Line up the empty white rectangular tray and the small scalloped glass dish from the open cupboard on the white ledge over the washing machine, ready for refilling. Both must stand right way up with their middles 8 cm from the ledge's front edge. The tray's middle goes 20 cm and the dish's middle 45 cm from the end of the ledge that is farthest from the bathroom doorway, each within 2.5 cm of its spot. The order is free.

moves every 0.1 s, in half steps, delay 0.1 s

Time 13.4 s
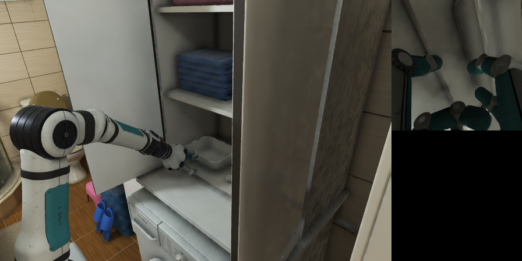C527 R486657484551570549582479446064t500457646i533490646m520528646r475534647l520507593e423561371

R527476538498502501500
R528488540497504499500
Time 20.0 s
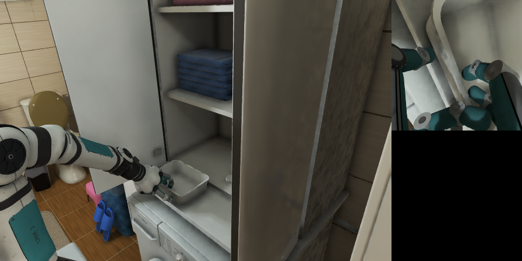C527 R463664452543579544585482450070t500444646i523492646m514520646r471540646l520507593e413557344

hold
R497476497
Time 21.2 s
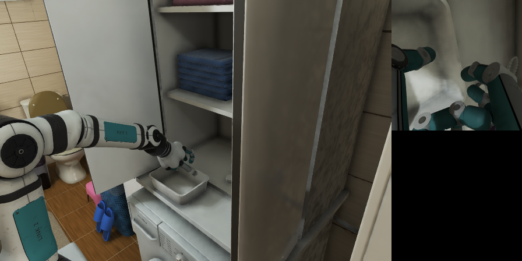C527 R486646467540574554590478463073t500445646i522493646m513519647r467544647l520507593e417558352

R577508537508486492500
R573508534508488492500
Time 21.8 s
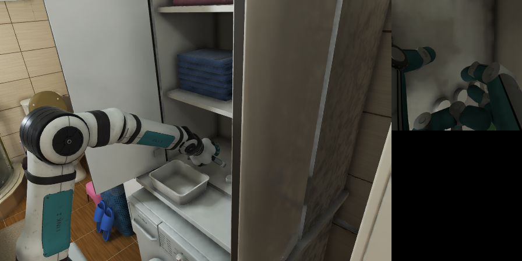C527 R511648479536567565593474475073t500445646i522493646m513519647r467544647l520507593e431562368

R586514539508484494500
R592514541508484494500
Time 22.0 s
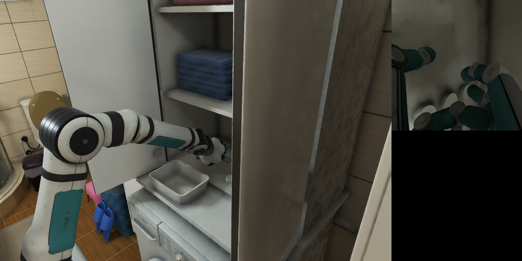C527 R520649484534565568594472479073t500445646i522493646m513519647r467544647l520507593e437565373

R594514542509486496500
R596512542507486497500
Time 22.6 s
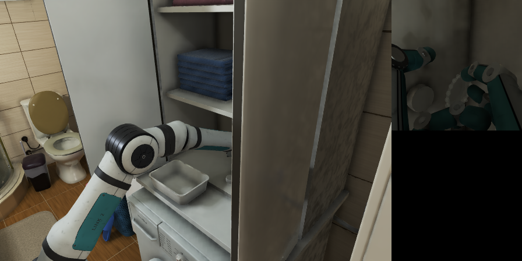C527 R550653497524560576596472493073t500445646i522493646m513519647r467544647l520507593e461584387

R557504517498496505500
R547502513495496504500
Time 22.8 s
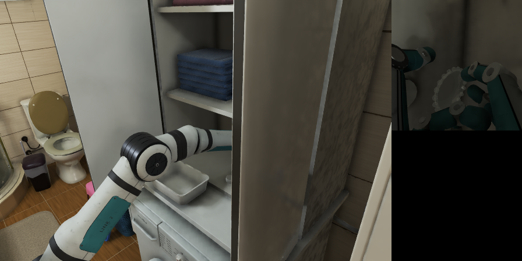C527 R557654500520562576596474496073t500445646i522493646m513519647r467544647l520507593e468591390

R534502509495498504500
R517502504
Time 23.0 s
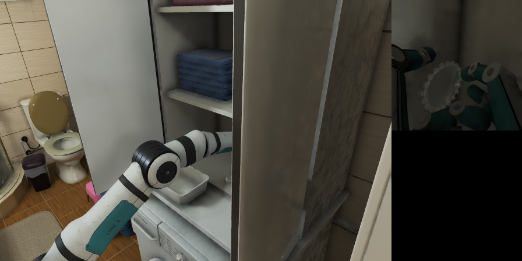C527 R563654502518564575597475498073t500445646i522493646m513519647r467544647l520507593e472599392

R504500500
hold
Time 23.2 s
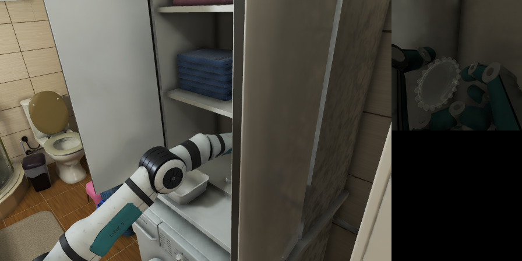C527 R565655502517565574597477498073t500445646i522493646m513519647r467544647l520507593e475603394

hold
hold
hold
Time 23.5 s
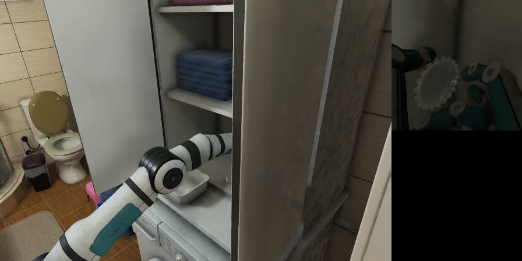C527 R565654503517564574597476498073t500445646i522493646m513519647r467544647l520507593e475603394

hold
R497498499
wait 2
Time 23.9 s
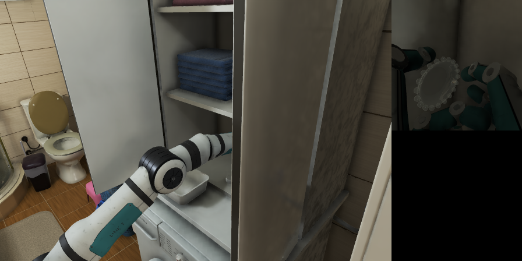C527 R565654503517564575597477498073t500445646i522493646m513519647r467544647l520507593e474602394

R499502498
R503510503494500502500
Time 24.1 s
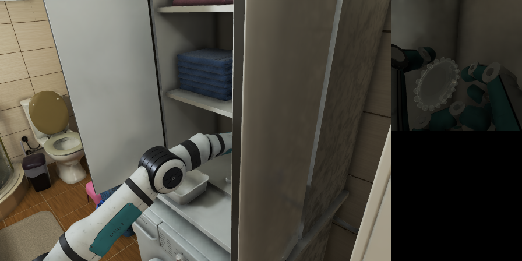C527 R565654503517564574597476498073t500445646i522493646m513519647r467544647l520507593e474602394

R508518509490498502500
R509524511490498502500
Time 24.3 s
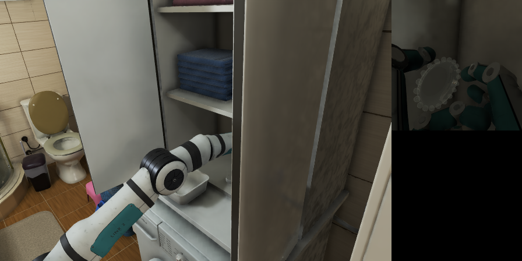C527 R566655503516567573597477499073t500445646i522493646m513519647r467544647l520507593e475604394

R506522508492500501500
R502522506494500501500
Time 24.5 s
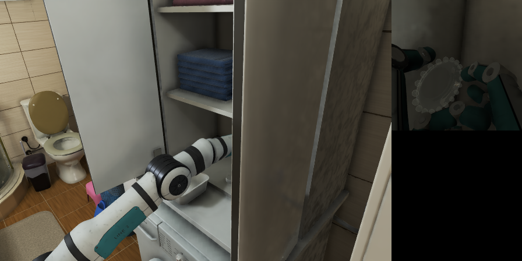C527 R567658505515569570598478500073t500445646i522493646m513519647r467544647l520507593e477610397

R500522504
R502520504
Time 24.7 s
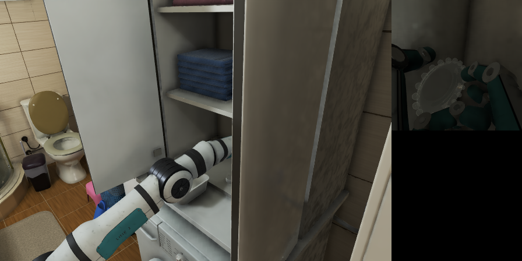C527 R567661505515571569598478501073t500445646i522493646m513519647r467544647l520507593e478614398

R501514502
hold
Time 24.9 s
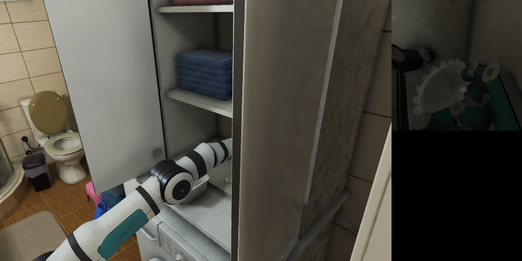C527 R567662506515571569598478501073t500445646i522493646m513519647r467544647l520507593e478616399

hold
R499500498
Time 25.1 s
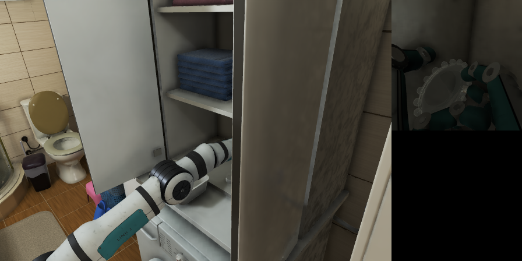C527 R567663506515571569598478501073t500445646i522493646m513519647r467544647l520507593e478616399

hold
Rt500511500r507491500
Rt500516500r509488500
Rr509488500
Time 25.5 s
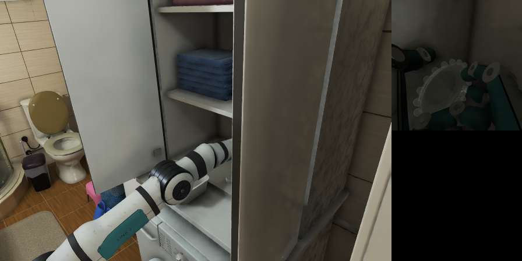C527 R567663506515571569598478501070t500447647i522493646m513519647r468543647l520507593e478616399

hold
Rt500503500r503496499
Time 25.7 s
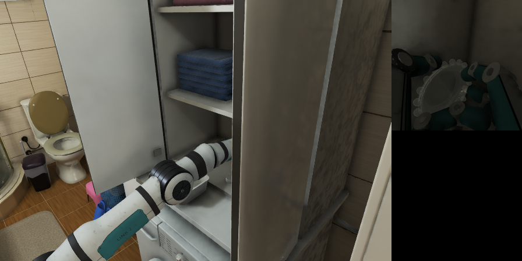C527 R567663506515571569598478501056t500459647i522493646m513519647r475535647l520507593e478616399

Rt500505500r504494498
Rt500507499r506492497
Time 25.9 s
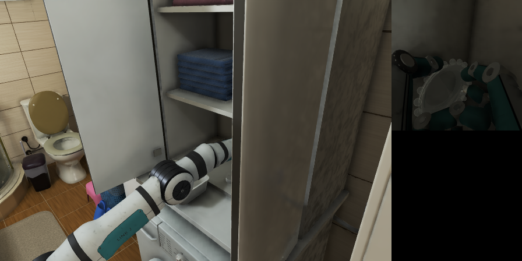C527 R567663506515571569598478501055t500459647i522493646m513519647r475534647l520507593e478616399

Rt500509498r507490496
Rt500511497r507488496
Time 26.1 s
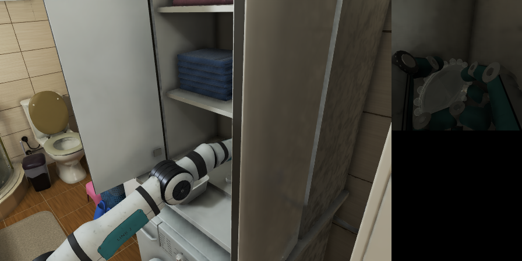C527 R567663506515571569598478501054t500460647i522493646m513519647r476534647l520507593e478616399

R499500498t500512496r507486496
Rt500512495r506484495
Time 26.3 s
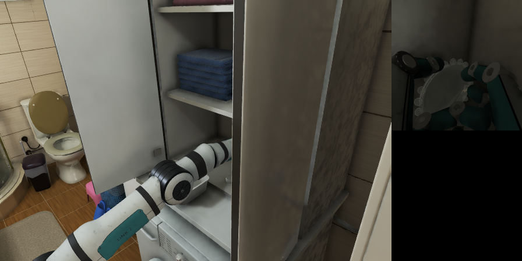C527 R567663506515571569598478501053t500461647i522493646m513519647r478534647l520507593e478616399

hold
hold
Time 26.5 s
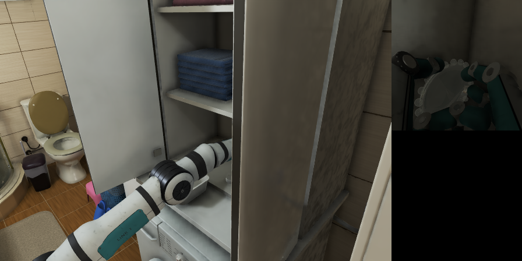C527 R567663506515571569598478501052t500462647i522493646m513519647r477534647l520507593e478616399

R493484494504500498500
R488470488507498497500
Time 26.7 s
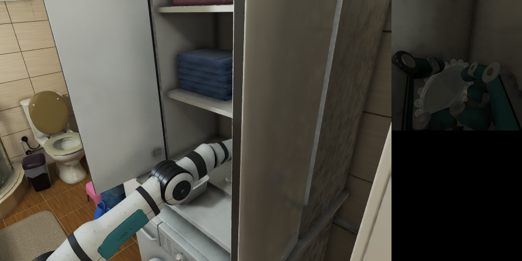C527 R567663506515571569598478501052t500462646i522493646m513519647r477534647l520507593e478616399

R481464480509496496500
R477474477511496495500
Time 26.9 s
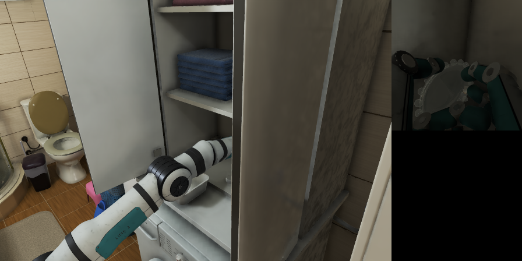C527 R566660505516569571597477501052t500462646i522493646m513519647r477534647l520507593e477610397

R485484485
hold
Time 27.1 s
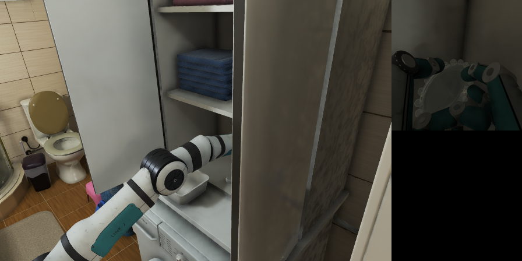C527 R564657503516565574597475501052t500462646i522493646m513519647r477534647l520507593e474603394

R499500498
hold
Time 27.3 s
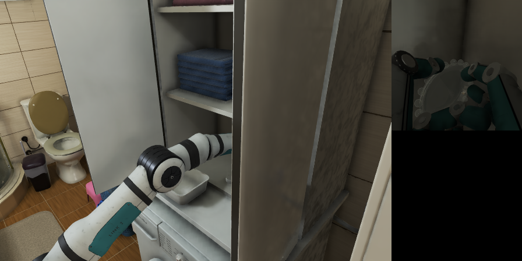C527 R563656502516565574597475501052t500462646i522493646m513519647r477534647l520507593e474601393

R496496495
R483490481505498496500
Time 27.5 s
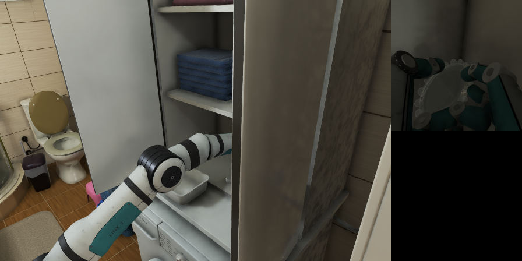C527 R563656502516565574597475501052t500462646i522493646m513519647r477534647l520507593e474601393

R469482463510496493500
R459478446512496493500
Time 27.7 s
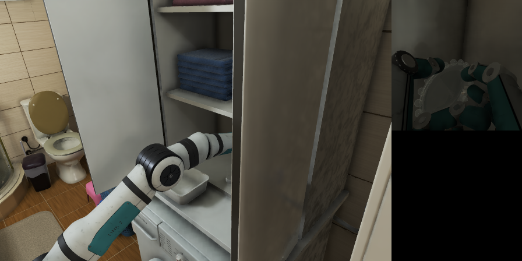C527 R562655501516564575597474501052t500462646i522493646m513519647r477534647l520507593e472598392

R456482434508498494500
R454486422
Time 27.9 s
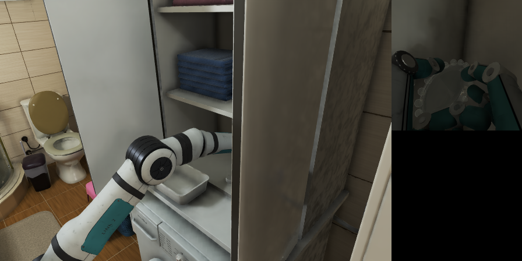C527 R557653495517560579596471501052t500462646i522493646m513519647r477534647l520507593e468589387

R450490415
R452496408497500503500
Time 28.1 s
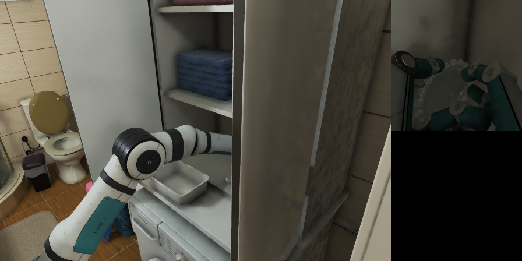C527 R552651487518558580595469501052t500462646i522493646m513519647r477534647l520507593e463581381

R453500405495500504500
R453502405493500503500
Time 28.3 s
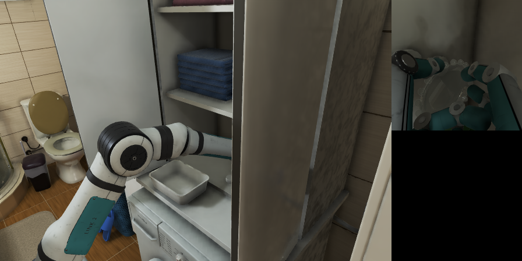C527 R547650477518558579595470501052t500462646i522493646m513519647r477534647l520507593e458575375

R452504408491502504500
R452508408492502506500
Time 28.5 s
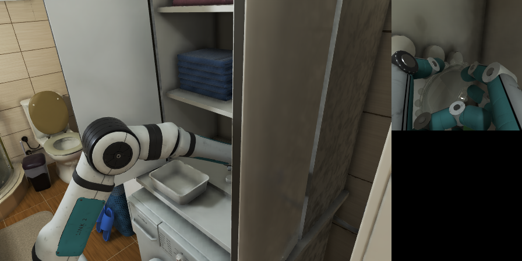C527 R542650467518560578596471501052t500462646i522493646m513519647r477534647l520507593e452570370

R453512409492502506500
R456516412493502503500
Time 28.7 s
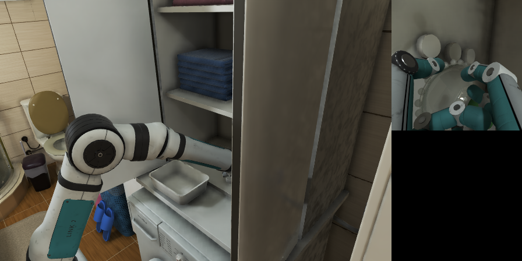C527 R537651457518563576596472500052t500462646i522493646m513519647r477534647l520507593e447566365

R459520420493500503500
R462522427493500505500
